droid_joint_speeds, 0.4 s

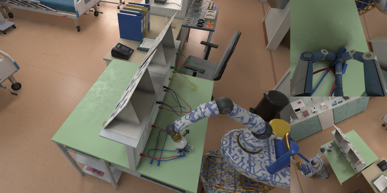R joints -9 50 15 83 -3 75 -100, 455 170 8, -47 -2 -88, -48 85 24, 18, tips 0 -17 132, 14 8 132, -15 9 133. Torso joints 468. Base. Camera 537 767 1185, 22 -62 -75, -94 -33 0

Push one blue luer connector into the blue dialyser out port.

[0.06, -0.02, -0.01, 0.07, -0.02, -0.04, -0.05, 0.87, 0.000, 0.000, 0.000, 0.000, 0.000, 0.003, 0.000, 0.000, 0.000, 0.000, 0.000, 0.000, 0.000]
